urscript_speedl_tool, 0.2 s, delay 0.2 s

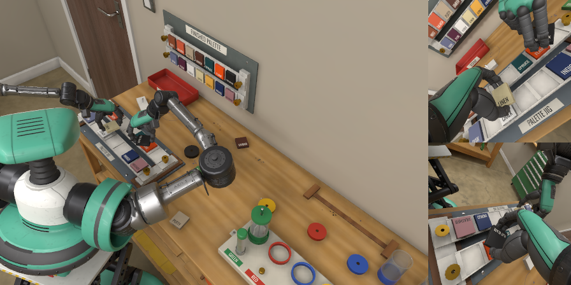R -269 938 892, 0 100 0, -99 0 11, 46, tips 15 17 124, 24 78 125, 6 78 125, -10 43 56, -22 42 51. L -412 953 982, -1 100 0, -83 -1 -56, 46, tips 15 -17 124, 23 -77 125, 6 -77 125, -10 -43 56, -22 -42 51. Base. Camera 1042, -1 73 68, 100 1 0

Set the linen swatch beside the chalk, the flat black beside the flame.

speedl(in_tool([0.043, -0.056, 0.039, -0.02, 0.03, -1.23]), a=5) # right
rq_move(174) # right
set_thumb([0.000, 0.000, 0.000]) # right
set_index([0.000, 0.000, 0.000]) # right
set_middle([0.000, 0.000, 0.000]) # right
set_ring([0.000, 0.000, 0.000]) # right
set_little([0.000, 0.000, 0.000]) # right
speedl(in_tool([0.013, 0.009, 0.064, -0.02, 0.03, -0.05]), a=5) # left
rq_move(174) # left
set_thumb([0.000, 0.000, 0.000]) # left
set_index([0.000, 0.000, 0.000]) # left
set_middle([0.000, 0.000, 0.000]) # left
set_ring([0.000, 0.000, 0.000]) # left
set_little([0.000, 0.000, 0.000]) # left
set_base([0.000, 0.000, 0.00])
